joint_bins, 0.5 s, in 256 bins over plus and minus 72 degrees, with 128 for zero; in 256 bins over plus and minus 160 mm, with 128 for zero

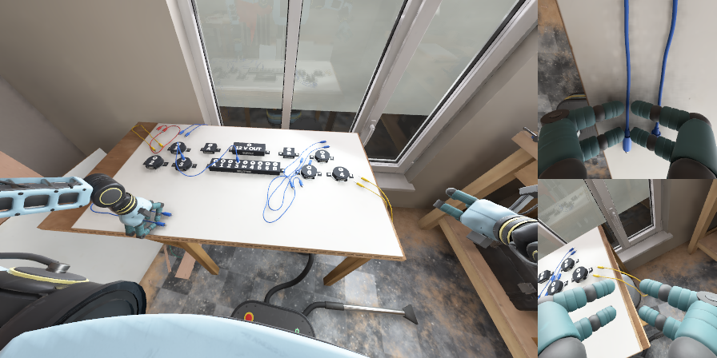R joints 114 113 -122 135 -131 45 -30, 460 -395 189, 78 0 -62, -24 -92 -30, 25, tips 19 -21 109, 19 21 109, -19 21 109, -19 -21 109. L joints 8 108 -50 117 87 -40 -161, 314 464 13, 9 -1 -100, 100 -1 9, 6, tips 19 11 109, 19 -11 108, -19 -11 108, -19 11 108. Torso joints 693. Base. Head 12 50. Camera 126 16 588, 62 13 -77, 21 -98 0

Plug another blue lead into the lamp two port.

128 128 128 128 128 128 128 57 128 128 128 128 128 128 128 128 128 128 128 128 127 125 128 126 126 128 129 0 128 124 129 128 132 129 128 132 129 128 124 129 128 128 128 128 128 128
